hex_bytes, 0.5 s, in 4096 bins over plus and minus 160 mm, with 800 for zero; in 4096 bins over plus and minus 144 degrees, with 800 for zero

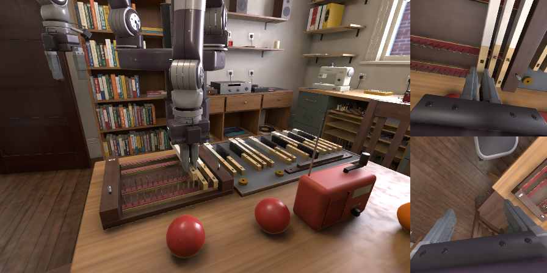R -448 45 661, 0 100 0, 96 0 -27, 94. L -39 252 438, 0 100 0, 92 0 39, 11. Base. Camera 341, 0 36 93, 100 -1 0

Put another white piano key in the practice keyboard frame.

8008008008008008000007FB802970800800800FFF800800800
